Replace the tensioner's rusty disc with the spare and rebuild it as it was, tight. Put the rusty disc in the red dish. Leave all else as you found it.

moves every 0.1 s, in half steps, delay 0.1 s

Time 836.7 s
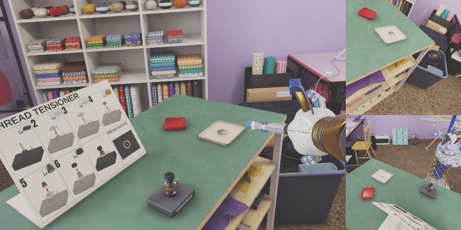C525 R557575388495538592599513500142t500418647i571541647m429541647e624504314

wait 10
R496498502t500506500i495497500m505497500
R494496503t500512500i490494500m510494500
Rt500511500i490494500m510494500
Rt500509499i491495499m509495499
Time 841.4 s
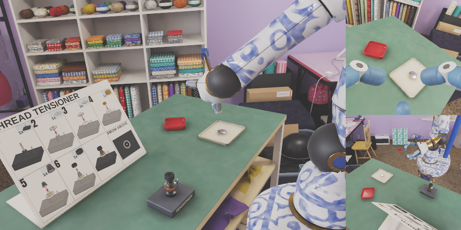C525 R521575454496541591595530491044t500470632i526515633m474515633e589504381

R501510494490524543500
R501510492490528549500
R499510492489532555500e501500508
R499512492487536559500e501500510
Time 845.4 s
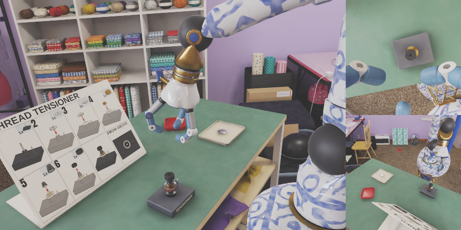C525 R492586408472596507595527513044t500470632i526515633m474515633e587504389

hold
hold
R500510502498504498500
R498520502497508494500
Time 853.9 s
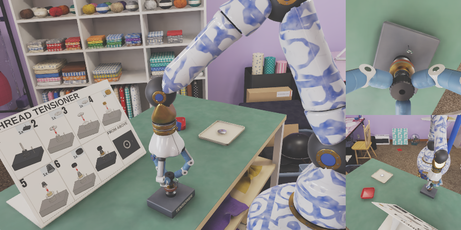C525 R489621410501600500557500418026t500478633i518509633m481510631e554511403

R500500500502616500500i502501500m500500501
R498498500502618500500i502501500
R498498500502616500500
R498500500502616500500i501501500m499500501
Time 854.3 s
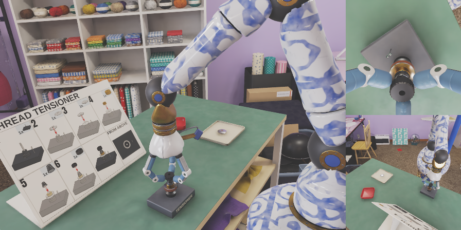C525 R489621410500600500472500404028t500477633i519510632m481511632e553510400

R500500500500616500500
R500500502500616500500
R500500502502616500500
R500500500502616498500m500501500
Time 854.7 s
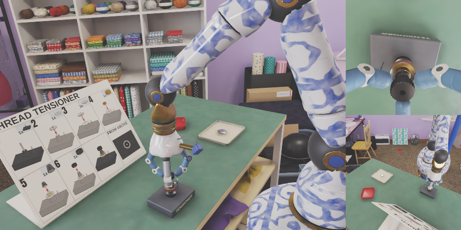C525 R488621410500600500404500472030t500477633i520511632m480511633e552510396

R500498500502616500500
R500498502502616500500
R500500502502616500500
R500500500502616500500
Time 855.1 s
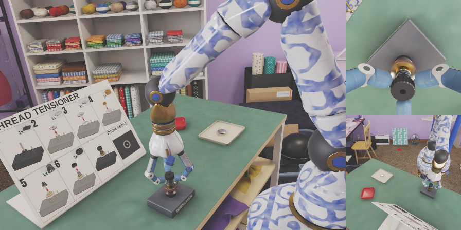C525 R488621410500600500412500547030t500477633i520511632m480512633e551510394

R502500500502616500500
R502498500502616500500
R502498500502616500500
R502500500502616500500
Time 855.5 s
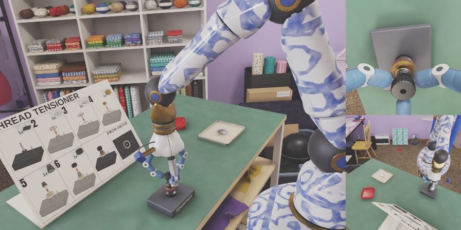C525 R488621411501600500492500600030t500477633i520511632m480512633e550510390

R502500500502614500500
R500500500502616500500
R500500500502608500500
R500500500500566500500
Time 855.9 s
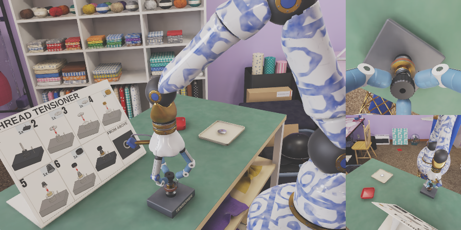C525 R489621411500600500572500570030t500477633i520511632m480512633e549510387

R502500500500524500500
hold
hold
R500498500500494500500t500503500i498499500m502498500
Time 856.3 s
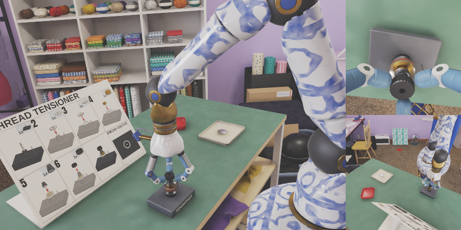C525 R489621410500600500584500554030t500477633i520511632m480512633e549510387

R498498502500488500500t500505500i496498500m504497500
R498500502500472500500t500505500i496498500m504497500
R500500500500450500500t500499500i496498500m505497500
R502500500498422500500t500500499i499500500m502499499
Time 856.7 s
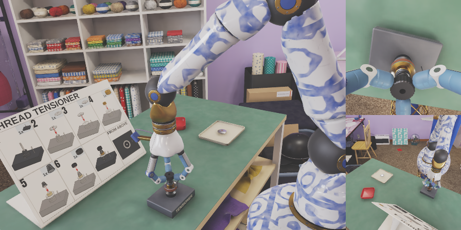C525 R488621410500600500574500567024t500480633i517510633m483510633e550510388

R500500500498400500500t500503498i497498498m504498497
R498500500498390500500t500506497i494496496m506498496
R498500500498390500500t500506497i493494495m507497495
R498500500498390500500i494494495
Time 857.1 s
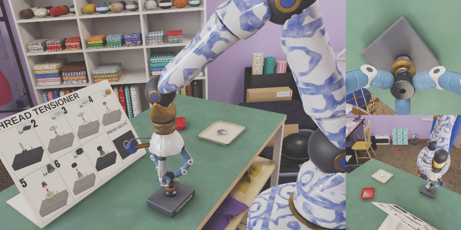C525 R489621411501600500518500598022t500480633i516511632m484509633e550510390

R500498500498388502500
R500498500498388502500i495494496
R500498500498388500500
R500498498498390500500
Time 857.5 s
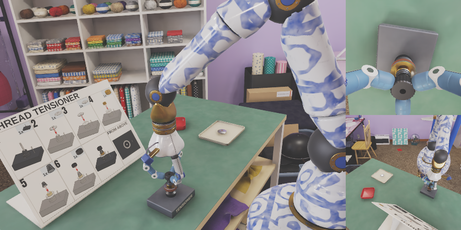C525 R488621411500600500430500572021t500480632i516510632m484509632e551510393

R500498498498390500500
R500498498498388500500
R500498498498388500500
R500498498498388500500
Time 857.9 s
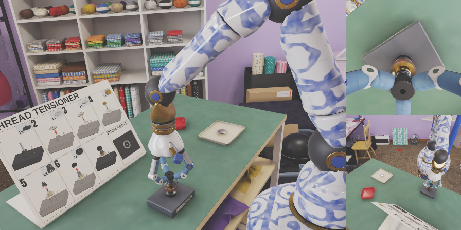C525 R488621410501600500400501506021t500480632i516510632m484509632e551510395

R502498498498390500500
R502498498498388500500
R502498498498388502500
R502498498498388502500
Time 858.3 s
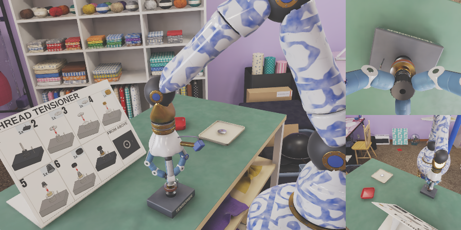C525 R488621410501600500430500429021t500480633i516510632m484509632e552510398

R502498498500390500500
R502498500500388500500
R504498500498388500500
R504498500498388500500
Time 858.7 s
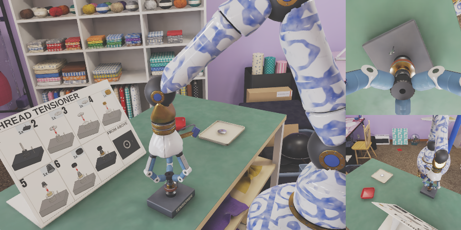C525 R488621410500600500507500400021t500480633i516509632m484508632e553510401

R502498500498390500500i495494496m506498497
R502498502498390500500
R502498502498396500500
R502498500498434500500
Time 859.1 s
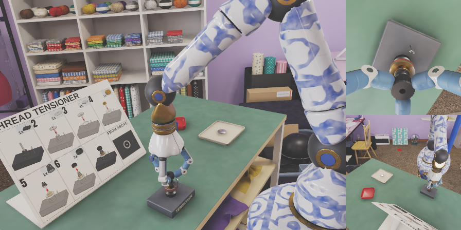C525 R489621410501600500585499447021t500480632i516509632m484509632e554511405

hold
R500498500500496502500
hold
Rt500503498i497495497m503499499
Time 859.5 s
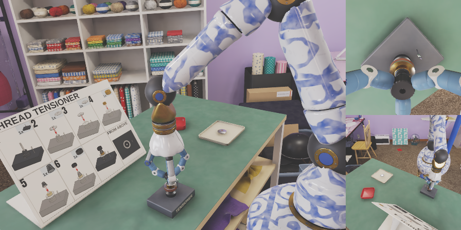C525 R489621410500600500594500465022t500480632i516509632m484509632e555511406

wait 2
R502498502
hold
Rt500504498m504498498
Ri495496497m505498497
Rt500505497i495495496m506497496
Ri494495496
R500498500500502500500t500503499i497498498m503498498
R500496500500504500500t500500501i500500501m500500501
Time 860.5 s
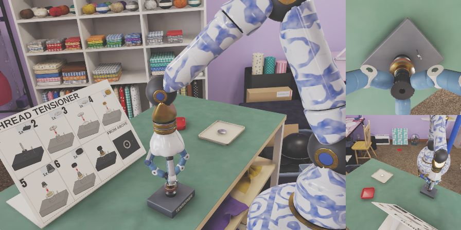C525 R489621410500600500594500465022t500480632i516508632m484509632e555511406

R500496500500530500500t500499500i501501500m499501500
R500498500502576498500t500498500i502501500m498501500
R500500500502606498500t500498499i502501499m498501499
R500500500502616500500t500498499
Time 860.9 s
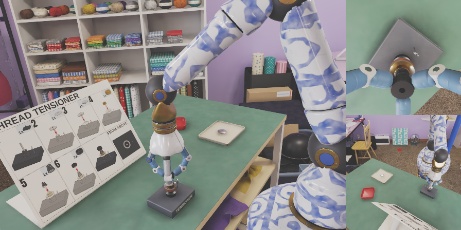C525 R489621410501600500580499440025t500478633i518509633m483510633e554511404

R500500500502616500500m498501500
R500500500502616500500t500500499i501501500
R500500500502616500500t500501500
R500498500502616500500
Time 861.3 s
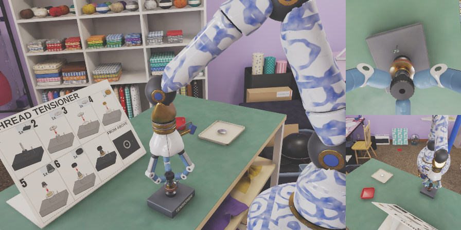C525 R489621410500600500504500400029t500476632i519510632m481511633e553510401

R498498500500616500500i500501501
R498500500500616500500
R500500500502616500500i500501500
R500500500502616498500
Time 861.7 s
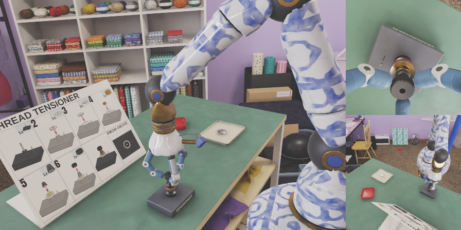C525 R488621410500600500418500442029t500477632i520511633m480511633e552510397

R500500502502614498500
R500500502502616500500
R500498502502618500500
R500498502502616500500
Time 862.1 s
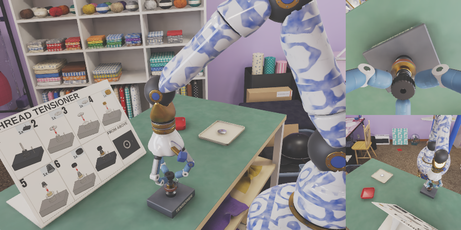C525 R488621410501600500404501526029t500477632i520511632m480511633e551510394

R500500500502616500500
R502500500502616500500
R502500500502618500500
R502500502502616500500
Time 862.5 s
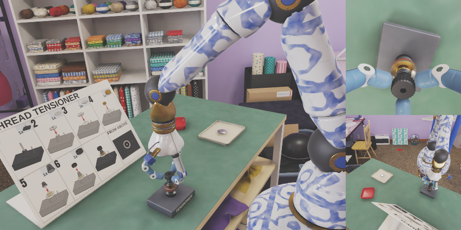C525 R488621411501600500460500592029t500477632i520511632m480511633e551510391

R500500500502616500500
R500500500502618500500
R502498500502616500500
R502498500502616500500
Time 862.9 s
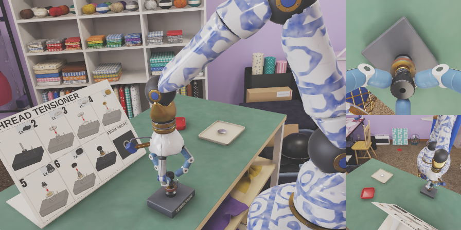C525 R488621411500600500536500593029t500477632i520511632m480511633e550510389

R502500500502588500500
R500500500500542500500
R500500500
hold
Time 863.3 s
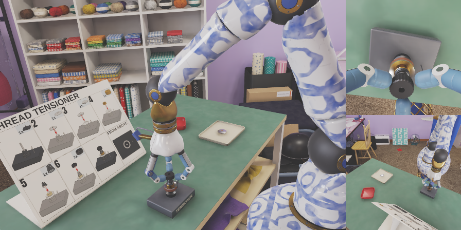C525 R489621411500600499584500554029t500477632i520511632m480511633e550510387

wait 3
R500500500
hold
hold
R500500500500496500500t500505500i496498500m505498500
R500500500500490500500
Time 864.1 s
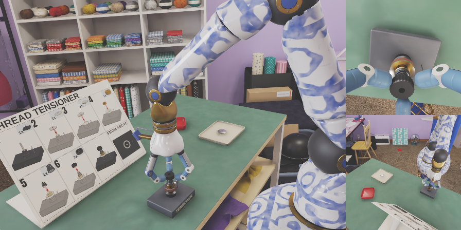C525 R489621411500600499584500554029t500477632i520511632m480511633e550510387

R500500500500472500500t500499500i496498500m505498500
R500500500500450500500t500498500i496497500m501500500
R500500502500422500500t500502499i498498499m503498498
R498500500498400500500t500505498i496497497m505497496
